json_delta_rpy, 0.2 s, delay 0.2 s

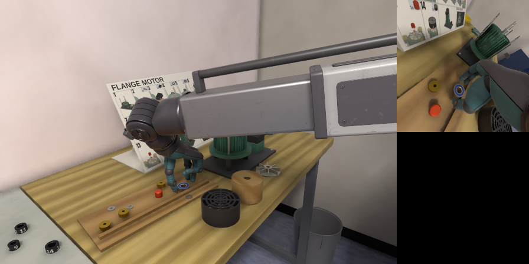R 698 60 851, 0 0 -100, -1 -100 0, 45, tips 15 17 122, 23 77 123, 6 77 123, -9 32 78, -18 32 70. Base. Camera 296 501 1194, 58 -74 -33, -80 -60 -4

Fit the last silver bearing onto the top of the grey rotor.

{"arm": {"position": {"x": 0.2, "y": -0.2, "z": -0.4}, "grip": 0.47, "thumb": {"thumb_x": 0.2, "thumb_y": 1.2, "thumb_z": 0.3}, "index": {"index_x": 0.0, "index_y": -1.1, "index_z": 0.0}, "middle": {"middle_x": 0.0, "middle_y": -1.1, "middle_z": 0.0}}}
